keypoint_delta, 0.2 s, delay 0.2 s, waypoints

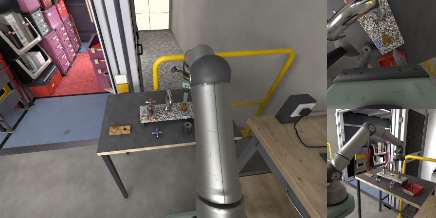R 130 547 666, 0 100 1, 33 -1 94, 66. Base. Head -8 44. Camera 736, 0 70 72, 100 0 0

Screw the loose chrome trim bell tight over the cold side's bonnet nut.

R504510459542500495460501502 B500500500
